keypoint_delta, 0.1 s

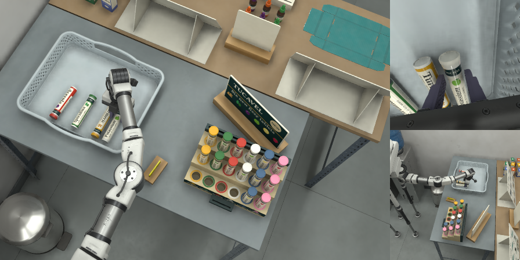R -184 1601 681, -10 97 -24, 91 0 -40, 35. Base. Camera 2494, 7 93 37, 100 -7 0

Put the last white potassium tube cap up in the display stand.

R500512500500500500500500500 B500500500
